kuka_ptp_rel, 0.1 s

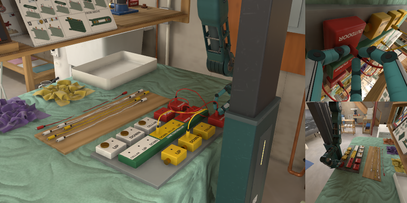R joints 92 16 68 4 -96 -161, 115 -251 871, 28 74 -61, 23 56 79, 17, tips 0 -22 152, 12 7 151, -13 7 151. Torso joints 816. Base. Camera -466 1075 1549, 53 -74 -42, -81 -59 2

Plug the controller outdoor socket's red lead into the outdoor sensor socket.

PTP_REL {A1 0.25, A2 0.87, A3 -0.28, A4 -0.04, A5 -0.61, A6 -0.21}
GRIP(17.3)
SET_thumb({thumb_x 0.0, thumb_y 1.2, thumb_z -0.6})
SET_index({index_x -2.0, index_y -1.6, index_z -0.4})
SET_middle({middle_x 2.7, middle_y -1.2, middle_z -0.8})
